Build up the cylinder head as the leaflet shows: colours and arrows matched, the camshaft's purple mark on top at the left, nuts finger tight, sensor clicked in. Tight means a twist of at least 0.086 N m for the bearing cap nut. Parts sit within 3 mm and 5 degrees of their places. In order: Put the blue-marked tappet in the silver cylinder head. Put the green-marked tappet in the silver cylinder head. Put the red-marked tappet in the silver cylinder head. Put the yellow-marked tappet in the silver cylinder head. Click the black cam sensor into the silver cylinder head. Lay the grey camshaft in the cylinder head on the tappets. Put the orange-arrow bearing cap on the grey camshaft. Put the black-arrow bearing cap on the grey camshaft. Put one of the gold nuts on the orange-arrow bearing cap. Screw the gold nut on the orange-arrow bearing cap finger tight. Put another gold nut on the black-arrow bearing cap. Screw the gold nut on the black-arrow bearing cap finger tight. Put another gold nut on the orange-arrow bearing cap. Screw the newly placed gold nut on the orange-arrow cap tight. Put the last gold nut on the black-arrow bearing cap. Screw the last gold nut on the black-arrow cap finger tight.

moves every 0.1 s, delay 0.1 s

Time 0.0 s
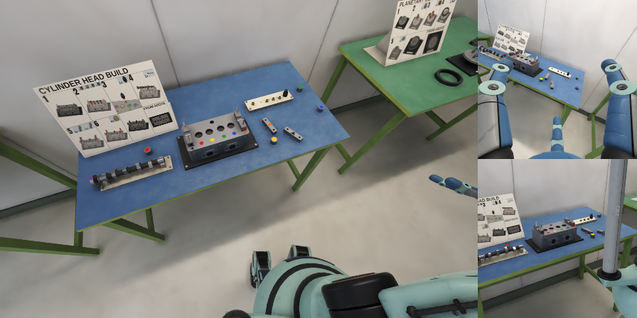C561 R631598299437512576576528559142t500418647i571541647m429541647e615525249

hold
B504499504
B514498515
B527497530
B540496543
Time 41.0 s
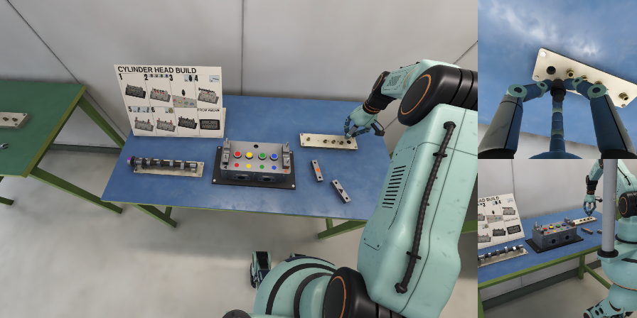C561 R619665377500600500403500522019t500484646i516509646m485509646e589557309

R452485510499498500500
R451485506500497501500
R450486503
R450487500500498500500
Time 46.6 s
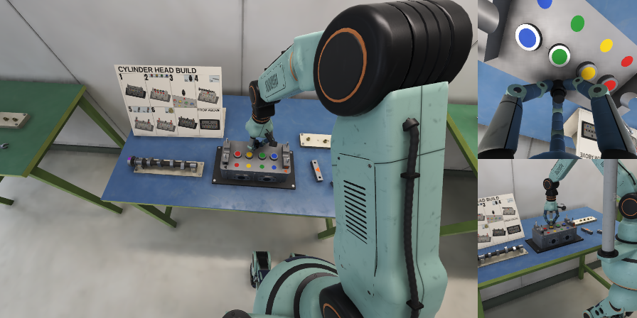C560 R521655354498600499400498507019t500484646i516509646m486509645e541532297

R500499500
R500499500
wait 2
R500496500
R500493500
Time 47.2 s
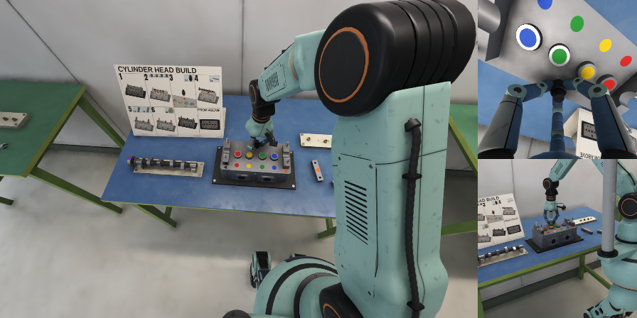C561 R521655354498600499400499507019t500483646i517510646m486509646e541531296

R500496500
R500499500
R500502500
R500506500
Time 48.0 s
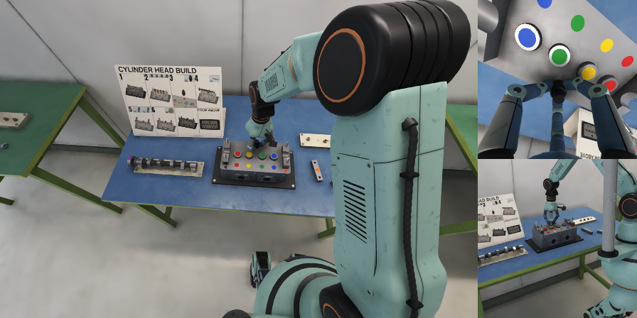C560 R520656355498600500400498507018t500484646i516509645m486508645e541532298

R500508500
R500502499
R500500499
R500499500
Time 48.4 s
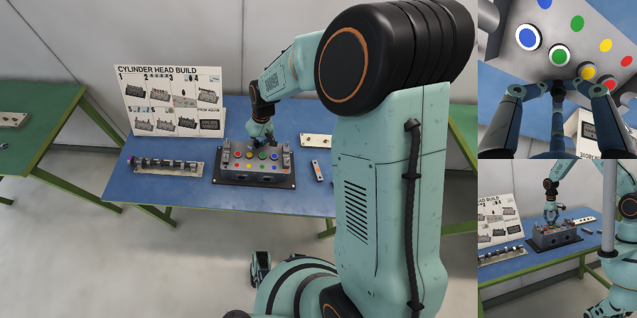C561 R521655354498600499400498507019t500484646i517509646m486508646e541531296

R500499500
R500499500
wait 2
Rt500508496i489494495m510494495
R500500500t500500499i499500500m501500500
Rt500498500i502501500m498501500
R500497500t500496500i503502500m497502500
R500485500t500489500i509505500m491505500
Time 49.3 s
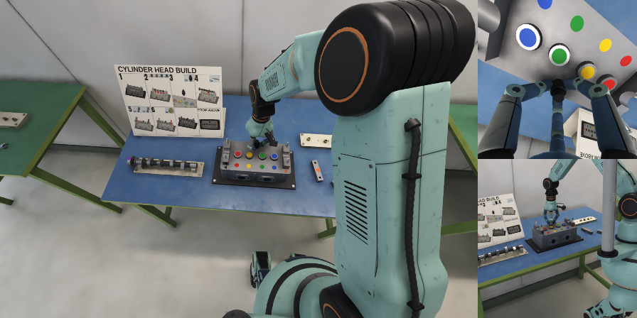C561 R521655354498600499400498507024t500481646i519511647m484510646e541531296

R498472499501501500500t500483500i514508500m485508500
R490463498502503500500t500487500i510506500m488507500
R479461497503505500500
R466470495504507499500
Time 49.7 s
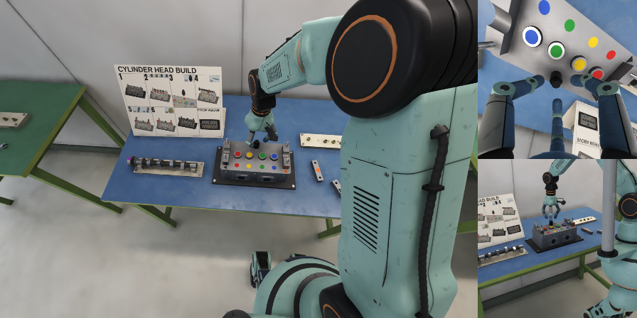C560 R518642353498600502401498510053t500465646i530517647m471517646e541524288

R456482493504507499500
R451492493504507500500
R448498494504507500500
R448504493504507500500
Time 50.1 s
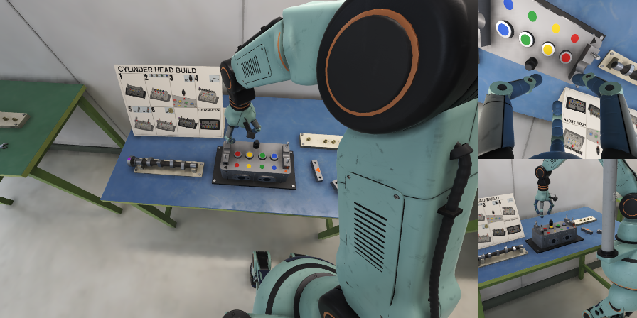C561 R498634351500600508402498521055t500464646i531518647m469518646e533523284

R449508493504506501500
R450510493504506501500
R450511492505507501500
R450513492505507501500
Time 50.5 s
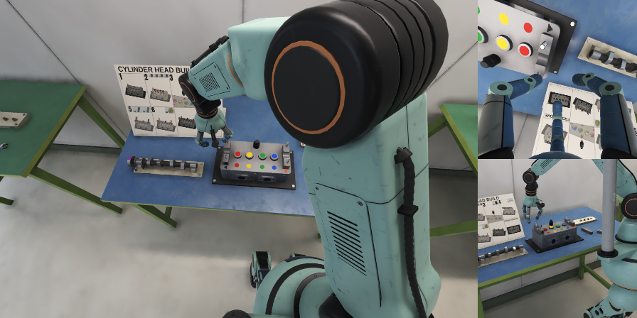C561 R479637348500599513404497529055t500464646i531518647m469518646e524527285

R450514493505507501500
R452515493505506501500
R452517493505506501500
R452518493504507502500
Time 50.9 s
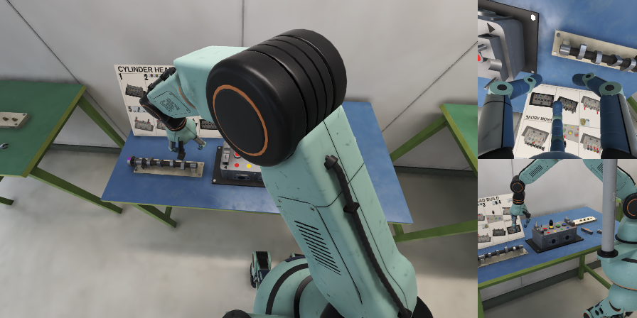C561 R457643345502598520408494538055t500464646i531518647m469518646e511535285

R451519493504507502500
R453519493505506502500
R454521493505506502500
R460521494505506502500
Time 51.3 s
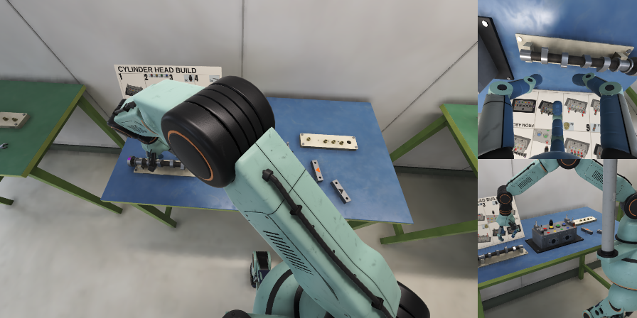C561 R433652341502596526413489548055t500464646i531518647m469518646e493551283

R468518496505506502500
R483511498
R495504499
R501500500501500501500
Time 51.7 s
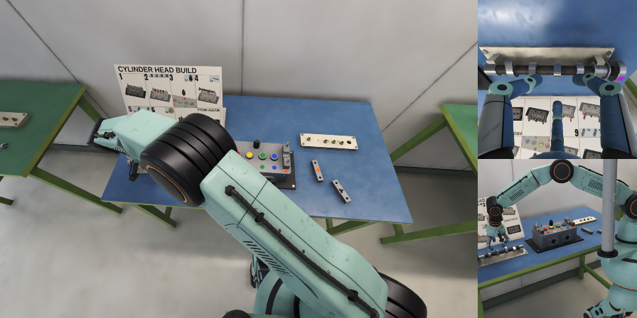C561 R422659340503595531417485554055t500464646i531518647m469518646e487560282

hold
R500500500
R500502500
R500510500
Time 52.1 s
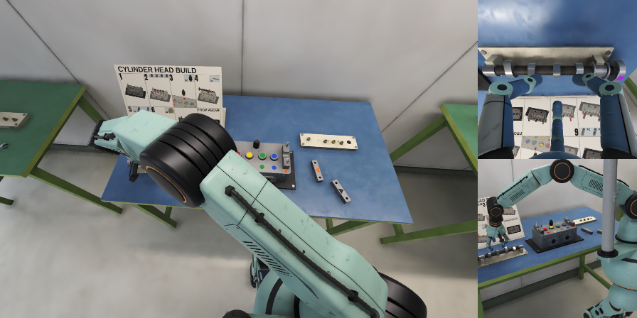C561 R422659340502595531417484554055t500464646i531518647m469518646e487559282

R500518500
R500522500501501500500
R500523499
R500520499
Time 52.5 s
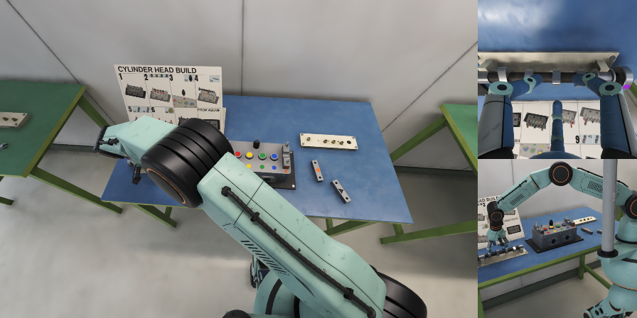C561 R422666340503595532417484554055t500464646i531518647m469518646e485564283

R500515500
R500508500500500501500
R500503500
hold
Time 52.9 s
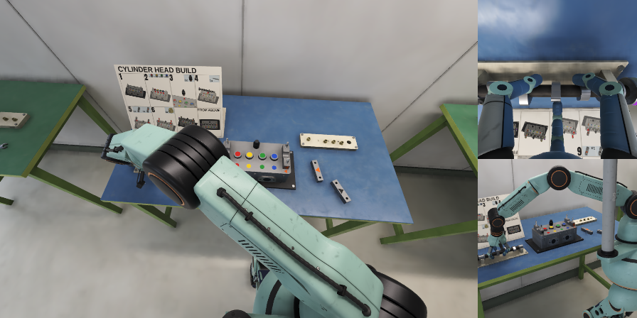C561 R422672340502595532418483554055t500464646i531518647m469518646e485567283

hold
Rt500504500i496498500m504498500
hold
Rt500504500i496498500
Rt500504500i496498500m503498500
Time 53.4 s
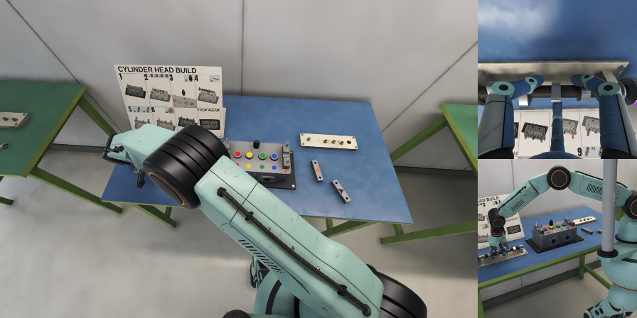C561 R422672340502595532418483554048t500468646i528516646m472516646e485567283

Rt500504500i496498500m503498500
Rt500504500i496498500m503498500
Rt500504500i496498500m503498500
Rt500504500i496497500m503498500
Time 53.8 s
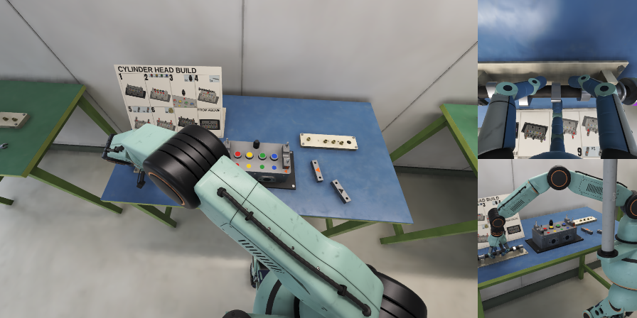C561 R422672340502595532418483554040t500472646i524514647m475514646e485567283

Rt500504500i496497500m499500500
Rt500499500i495497500
Ri495498500
Ri494498499
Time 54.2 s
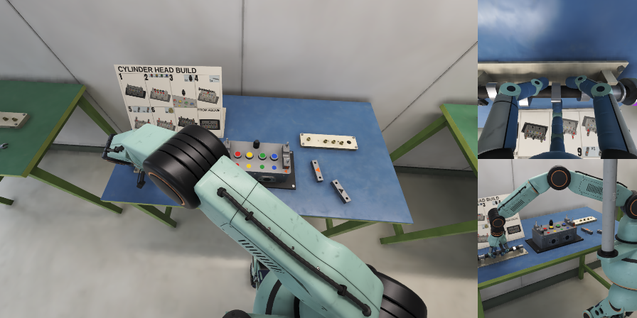C561 R422672340502595532418483554036t500475646i521511647m475514647e485567283

Ri494497499
Ri494497499
Ri493498499
Ri493498499
Ri492498499
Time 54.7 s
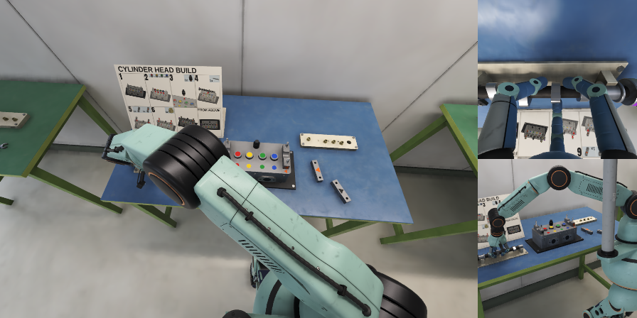C560 R422672340502595532418483554034t500473646i517508648m475514646e485567283

hold
Ri491497498
Ri491497498
Ri490497498
Ri490497498
Ri489497497
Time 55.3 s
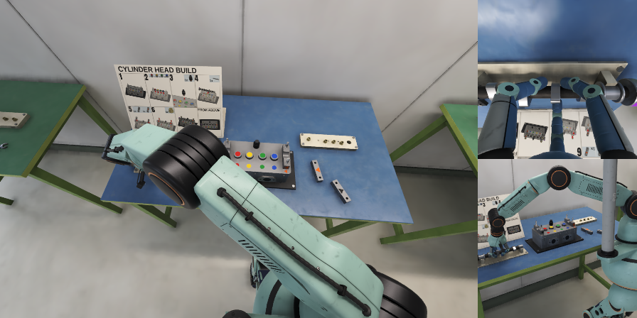C560 R422672340502595532418483554032t500473646i515505649m474514646e485567283

Rt500504499i488497494m505497498
Rt500514495i476490485m518490492
Rt500522490i466484474m529484484
Rt500521489i463483469m532483480
Rt500519490
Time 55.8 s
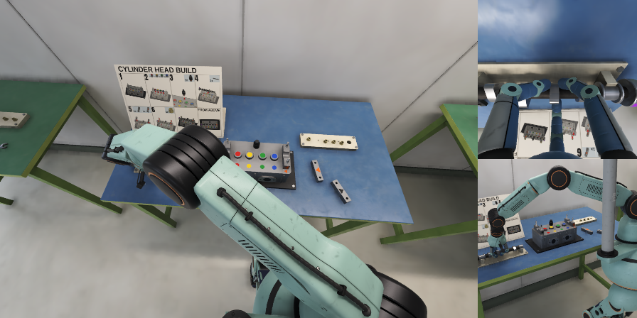C561 R422672340502595532418483554024t500480644i512502648m476512646e485567283

Ri464485471m532484481
hold
R501493501
R501483501
R501469501
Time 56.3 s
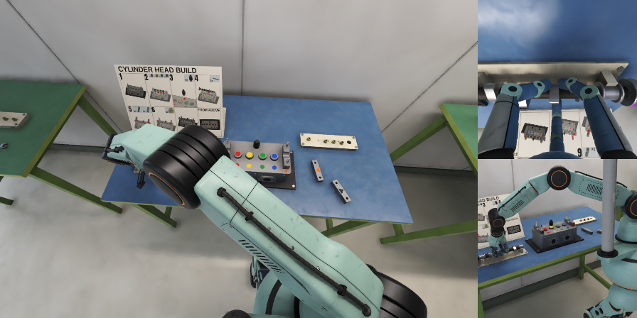C561 R422672339502595532418484554023t500480644i512502648m476512645e485566283

R502457500
R508449499i463487471
R517448499
R526452499
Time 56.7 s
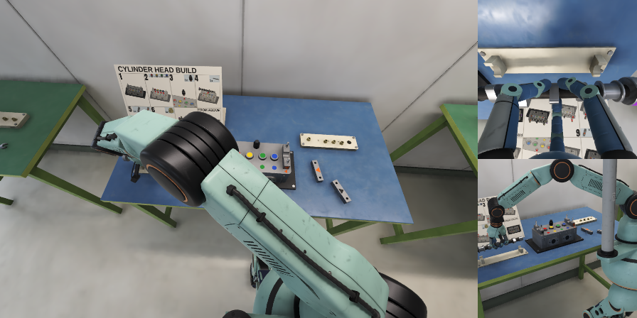C561 R425654340501595532418483554023t500480644i512501648m477512646e492552281

R534459500
R540465500
R545472500499500499500
R547477500i463488471m531484480
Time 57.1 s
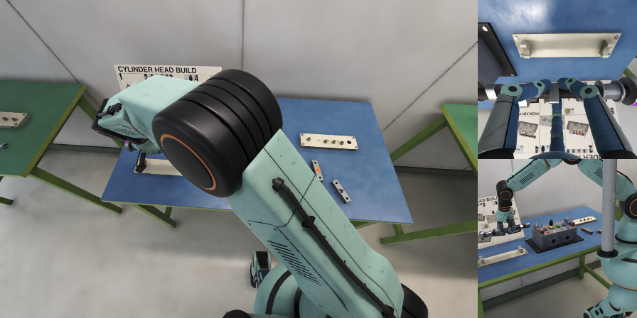C561 R440639340501595532418483554023t500480644i512501648m477512646e505535279

R549482500
R551486499
R552489499500500499500
R551492500
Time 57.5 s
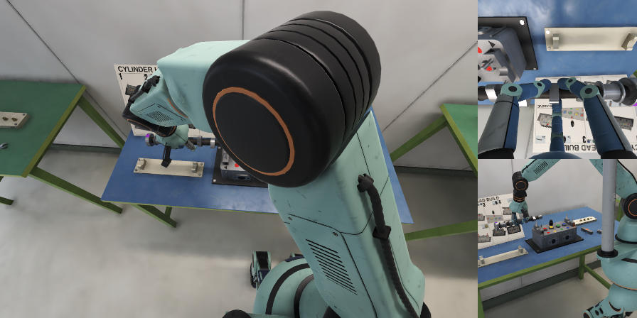C561 R462633340501595531417483554023t500480644i512501648m477512646e519523276

R552495500i462489471m532484480
R552498500
R551500499
R550502499499500499500
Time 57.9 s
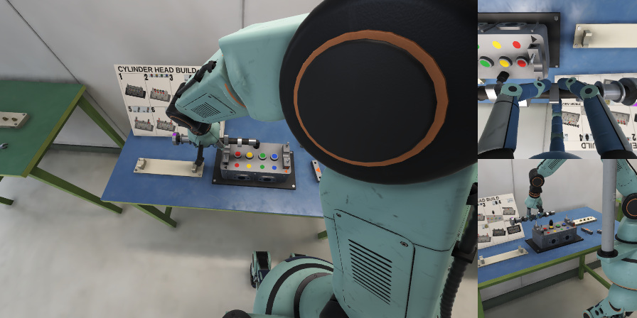C561 R484633341501595532417483554023t500481644i512502648m477513646e531517273

R550505500
R548509500
R545512499
R533515499
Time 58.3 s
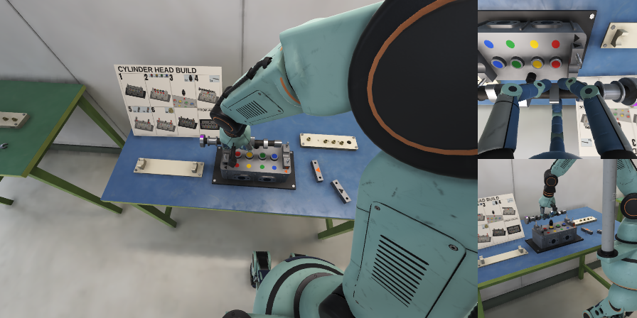C561 R506638341502595531417484554023t500481644i512502648m477513646e539515273

R518518499
R507515499i462490471
hold
hold
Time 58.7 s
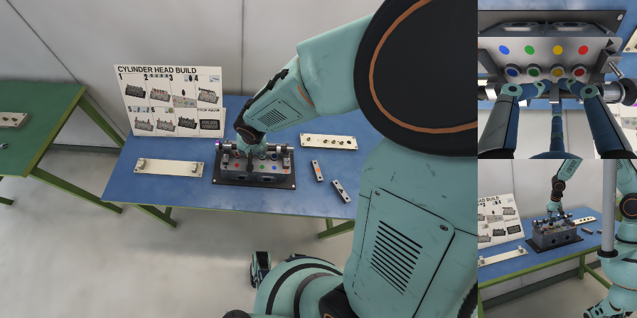C561 R513645341502595530417484554023t500481644i512502648m477513646e540517276

R500496499t500517491m533483479
hold
R499499499503501499500
R496503497507502498500
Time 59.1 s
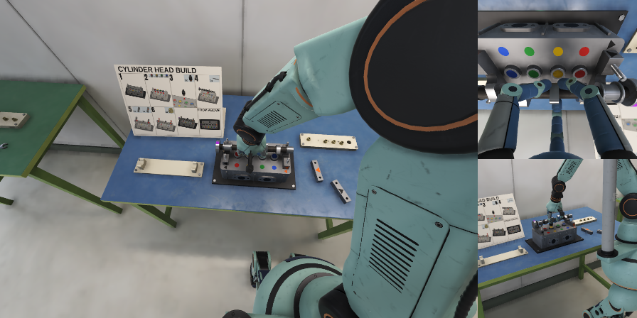C561 R513645341502595531417484554023t500481644i512502648m477513646e539517277

R494505496508502499500
R496504497
R499504499
R501505499
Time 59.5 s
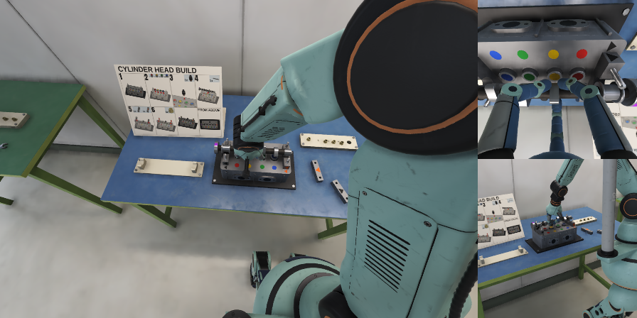C561 R512648340504592538418481554023t500481644i512502648m477512646e537518278

R501505499i461491471m533483478
R500505499
R500504499
hold
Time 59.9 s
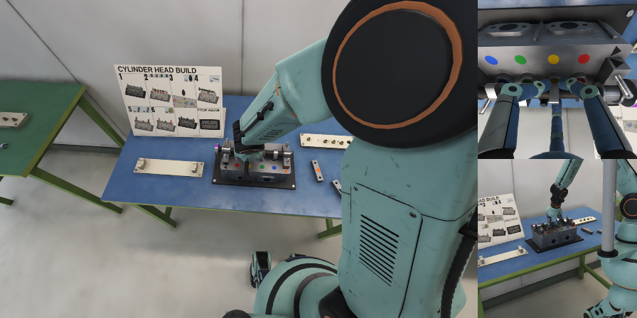C561 R512652340504592538418481554023t500481644i512502648m477512646e535520280

hold
R500501500t500512494i469489478m526487485
Rt500504498i489497495m510495496
Rt500499500i501501500m499500500
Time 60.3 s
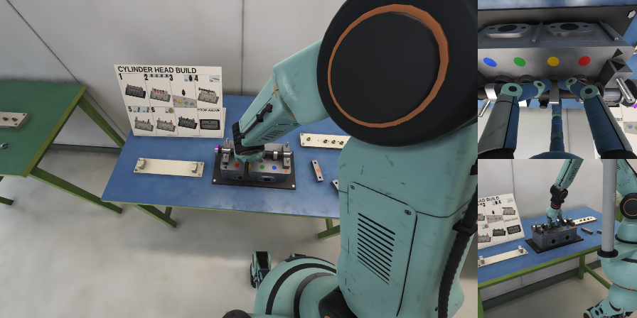C560 R512652340504592538418481554023t500480644i512502648m476512646e535520281

Rt500497500i503502500m498502500
Rt500495500i504503500m497502500
Rt500485501i519514498m490507500
Rt500485502i520517498
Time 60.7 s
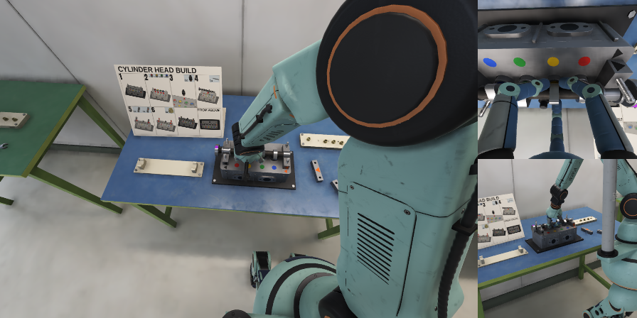C561 R512652340504592538418481554032t500475644i516504648m473515646e535520281

Rt500494502i512511499m496503501
R500499500i503504500m503499500
R500494498
R500488495i498500500
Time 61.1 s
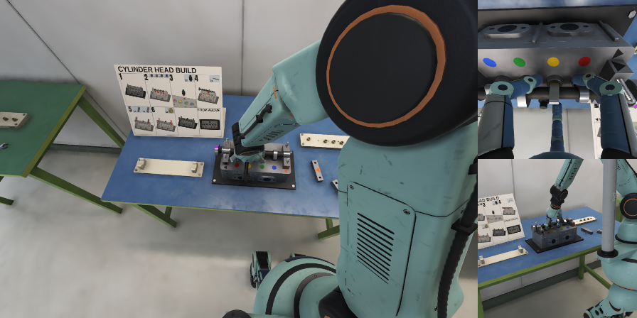C561 R512652340504592538418481554055t500466647i531517646m468518646e535520280

R499480491m502499500
R499476490i499500500
R499484493
R500495497
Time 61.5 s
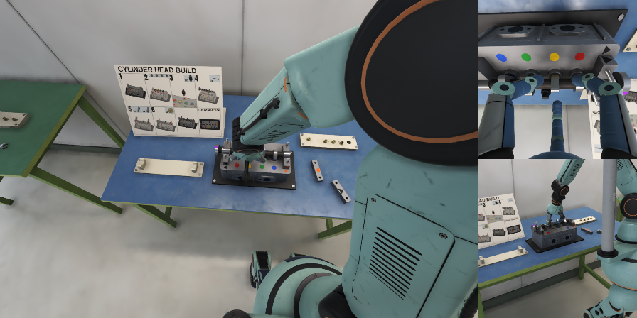C561 R511644337504592538418481554052t500466647i530517646m470517646e538515274

hold
hold
R508492494497496499500t500499500i501500500m499500500
R519483488494492497500
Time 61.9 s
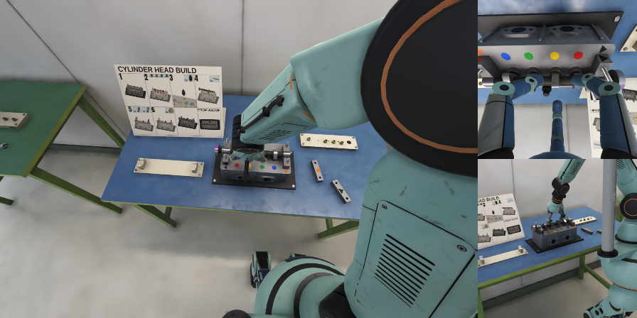C561 R512643336504593538418482554052t500466647i530517646m471517646e540513271

R532481486494490497500
R542484487494490498500
R548488491493490498500
R551492495493490497500
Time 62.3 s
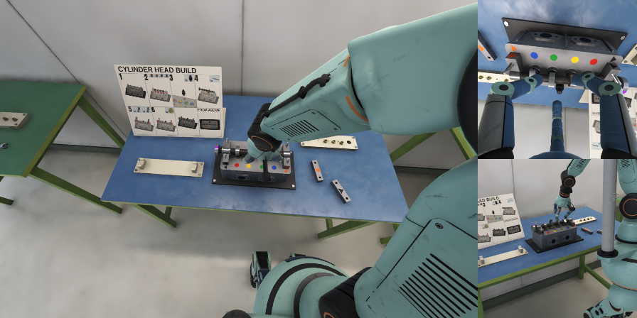C560 R527635330502595530410489542054t500465647i530517646m470517646e550508262

R551497499493490497500
R552501502493489497500
R551506506494489498500
R549510509494489498500
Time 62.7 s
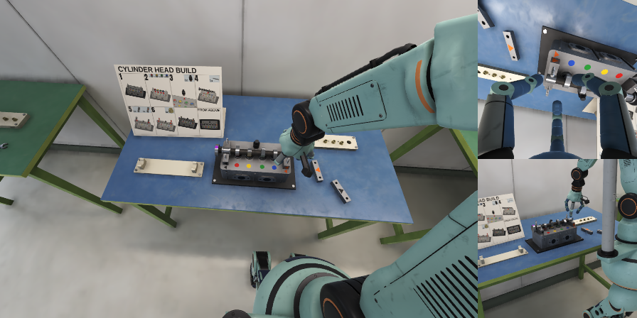C560 R549635330502598521404495529054t500465647i530517646m470517646e556508262

R548516512494489498500
R544522514494490498500
R540530515494490498500
R534535516494489499500
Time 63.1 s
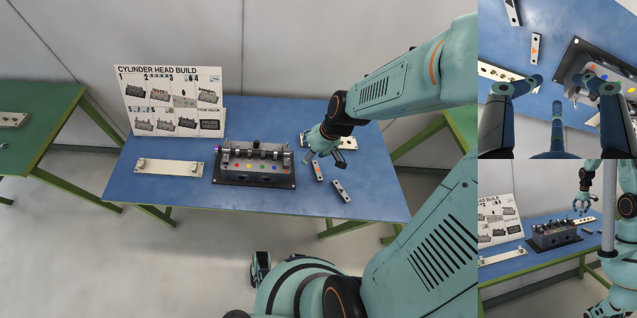C561 R570643335501599512401499514054t500465647i530517646m470517646e563515276

R526541516494489499500
R519545515495489499500
R510543511495489499500
R505537507495490500500
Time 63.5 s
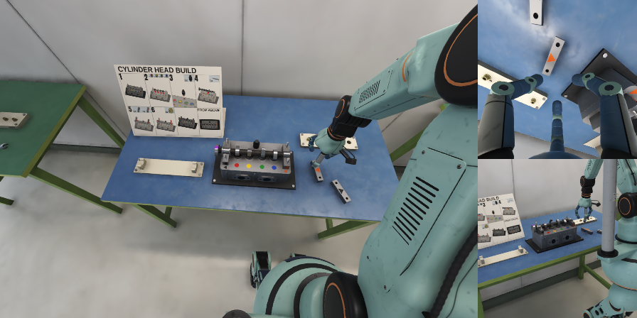C561 R579658341500600505400500499054t500465647i530517646m470517646e568525290

R501521504497494500500
R500506501
hold
hold
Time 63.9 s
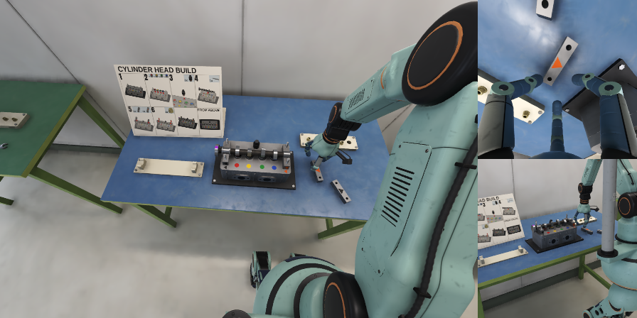C561 R581668343500600499401500490054t500465647i530517646m470517646e570533298

Ri491495500m509495500
Ri491495501m509495501
Ri491495500m509495500
R500500500i493496500m506497500
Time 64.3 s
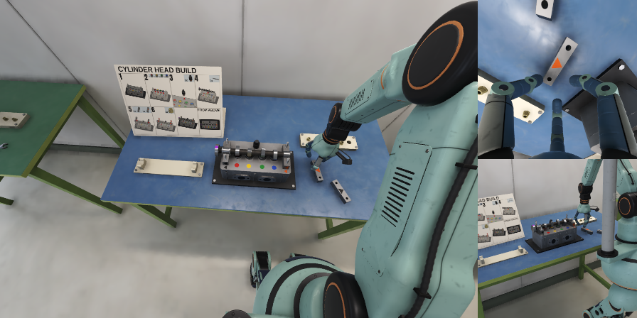C561 R581668343500600500401500490045t500465647i525514647m475514647e570533298

hold
hold
hold
hold
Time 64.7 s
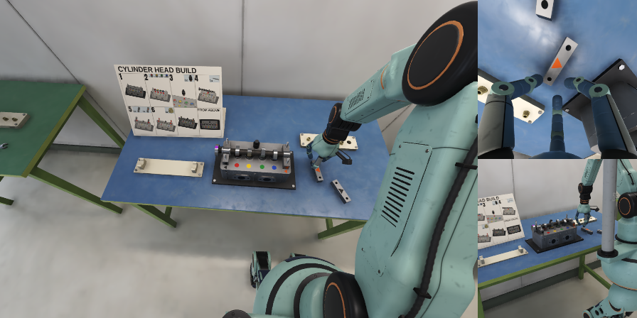C561 R581668343500600500401500490035t500466647i518510647m481511647e570533298

hold
R501512500
R502523499
R501525499
R500519500
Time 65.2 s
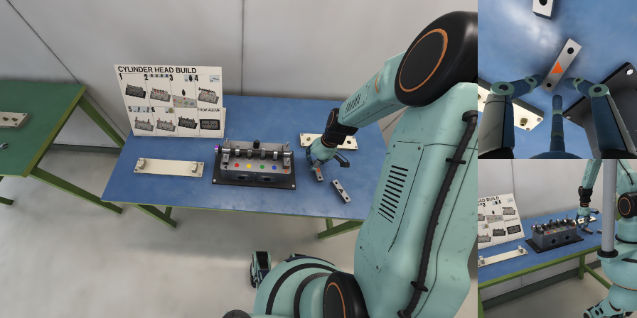C561 R581675343500600499401500490035t500466647i518510647m481511647e571536301

R500510500
hold
hold
Rt500505500i495497500m505497500
hold
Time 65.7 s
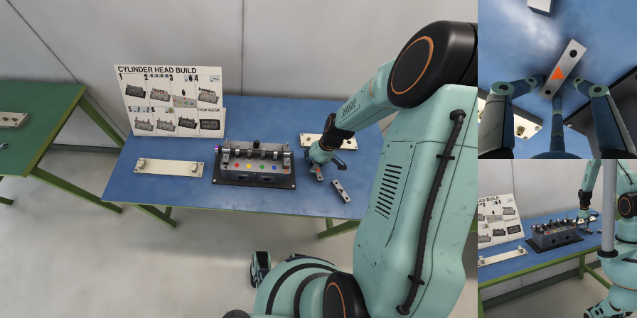C561 R581678343500600500401500490035t500466647i518510647m481511647e572540303

Rt500505500i495497500m505497500
Rt500505500i495497500m505497500
Rt500505500i495497500m505497500
Rt500500499m505497500
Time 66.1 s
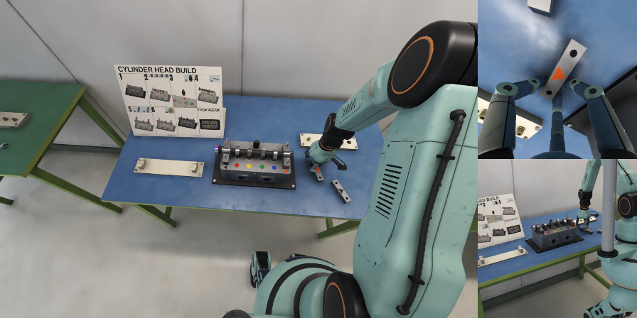C561 R581678343500600500401500490022t500471647i512507647m487507647e572539303

Rt500499499i499499499m506496499
Rt500506499i494496497m505496497
Rt500516495i485491490m513492491
Rt500523491i476486483m522487483
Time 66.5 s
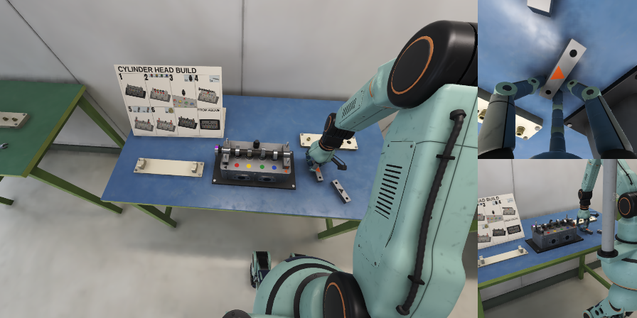C561 R581678343500600500401500490016t500471647i508506646m492506647e572540303

R500498500t500524489i477485481m523484481
R500487500500501500500i479485482
R498474500500502499500i478485482m522485482
R493464501499502499500
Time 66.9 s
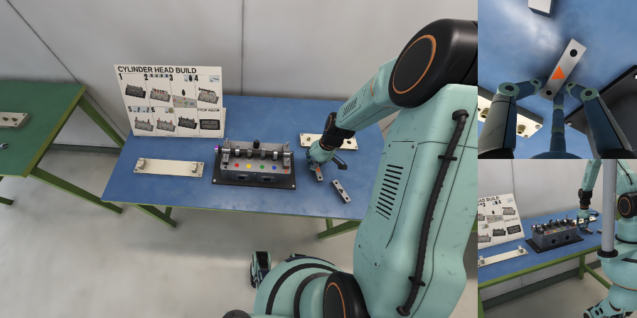C561 R581674343500600500400500491012t500473646i505505645m494505645e571535300

R488458502498503499500
R482456503498504498500
R477458503498504498500
R472460503498503499500
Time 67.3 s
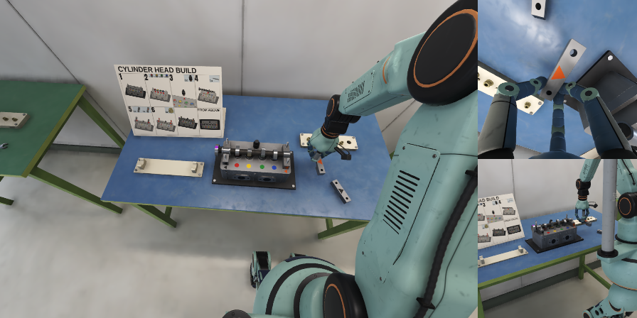C561 R576659344502600498400502495012t500473646i505505645m494505645e566527293

R469462504498503499500
R467466504498503499500
R464469505498504499500
R461473505498504499500
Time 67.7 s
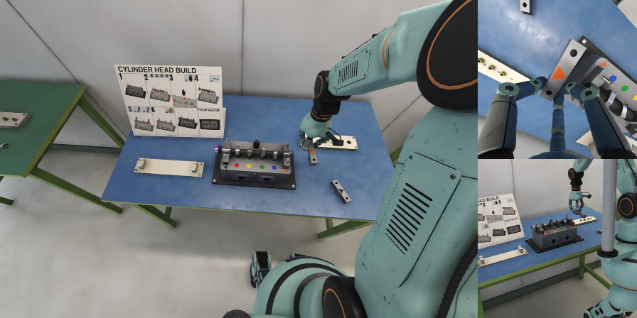C561 R563642345504600496400504500012t500473646i505505645m494505645e559520285

R461478505498503499500
R469493504498503499500
R478506503498503499500
R489508502
